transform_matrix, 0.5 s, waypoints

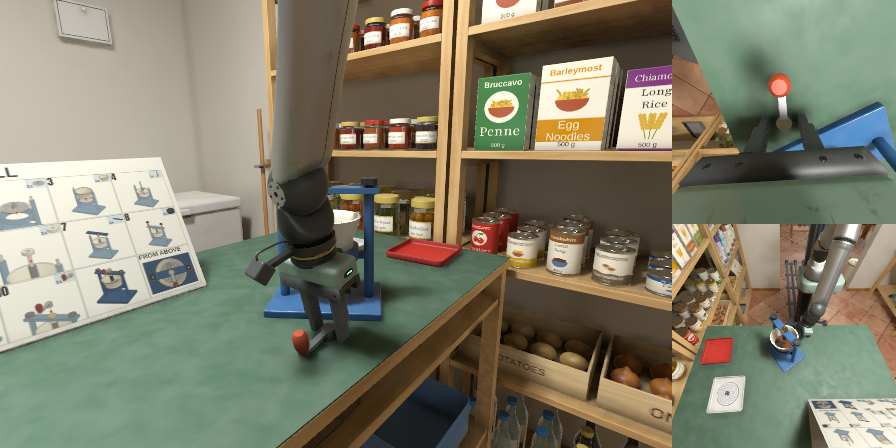R 503 -147 22, 1 -23 -97, 100 6 -1, 40. Base. Camera 166 212 292, 65 -73 -22, -75 -66 -2
matrix: -0.057 0.998 0.007 0.503 0.972 0.057 -0.228 -0.147 -0.228 -0.006 -0.974 0.022; gripper: 0.040
base: 0.000 0.000 0.000

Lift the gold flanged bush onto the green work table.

matrix: -0.057 0.998 0.007 0.503 0.972 0.057 -0.229 -0.144 -0.229 -0.006 -0.973 0.032
